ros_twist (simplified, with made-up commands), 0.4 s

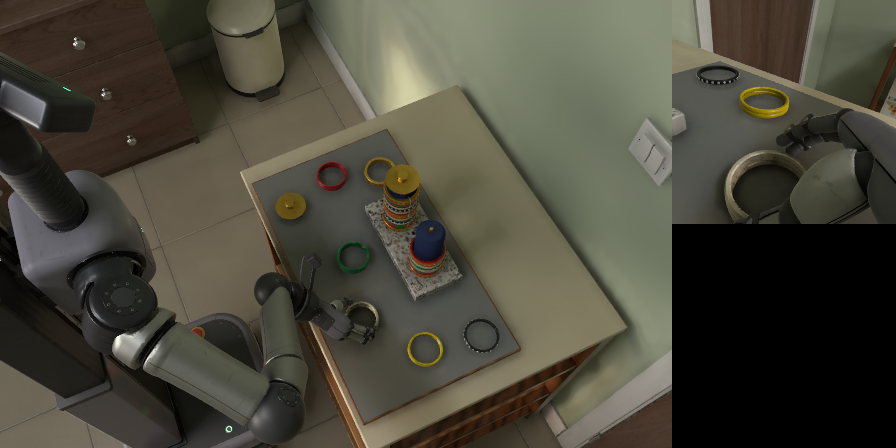R 448 -198 834, 67 9 -74, 20 -98 7, 66, tips 13 -1 105, 20 78 105, 6 78 105, -8 34 55. Base. Camera 272 -633 2117, 15 45 -88, 92 -39 -5

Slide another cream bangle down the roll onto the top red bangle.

twist: {linear: {x: 0.000, y: 0.000, z: 0.000}, angular: {x: 0.00, y: 0.00, z: 0.00}}
gripper: {position: 0.049}
thumb: {thumb_x: -0.001, thumb_y: 0.009, thumb_z: 0.000}
index: {index_x: 0.000, index_y: 0.002, index_z: 0.003}
middle: {middle_x: 0.000, middle_y: -0.008, middle_z: -0.002}
ring: {ring_x: 0.000, ring_y: 0.000, ring_z: -0.008}
cmd_vel: {linear: {x: 0.000, y: 0.000}, angular: {z: 0.000}}
